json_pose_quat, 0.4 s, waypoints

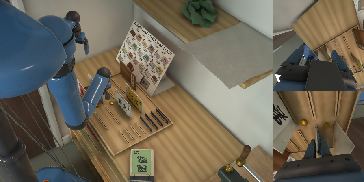R 476 -89 882, 19 29 -94, -87 50 -3, 20. L 596 125 1026, 0 0 -100, 26 -96 0, 94. Base. Camera -505 -810 2136, 62 31 -72, 46 -89 1
{"right": {"position": [0.476, -0.089, 0.882], "rotation": [0.158, -0.496, 0.850, 0.077], "gripper": 0.020}, "left": {"position": [0.596, 0.125, 1.026], "rotation": [0.001, 0.991, 0.133, 0.001], "gripper": 0.094}, "base": [0.000, 0.000, 0.000]}

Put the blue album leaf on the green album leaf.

{"right": {"rotation": [0.158, -0.497, 0.850, 0.073], "gripper": 0.000}, "left": {"position": [0.596, 0.125, 1.025], "rotation": [0.000, 0.992, 0.130, -0.001]}}
